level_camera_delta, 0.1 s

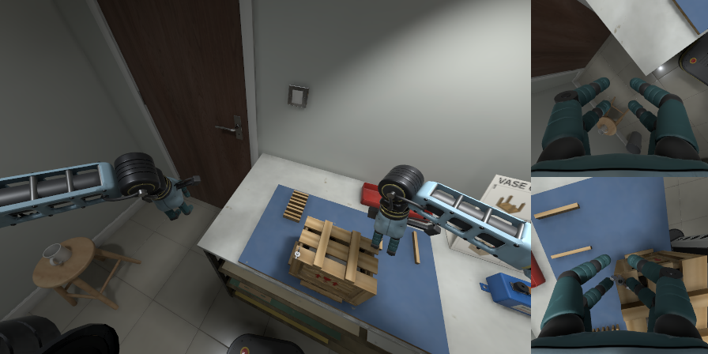R 341 521 237, 22 96 -16, -60 0 -80, 21, tips 19 -19 131, 19 18 131, -19 17 131, -19 -17 131. L -252 468 340, -2 93 38, 36 36 -86, 26, tips 18 21 132, 19 -21 131, -19 -21 131, -19 21 131. Base. Camera 711, 0 72 69, 100 0 0

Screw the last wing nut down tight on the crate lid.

R503483502500476500538t500481500i500520500m500523499r500475499 L500499500500500500534t500517500i500482500m500482500r500518500 B500500500
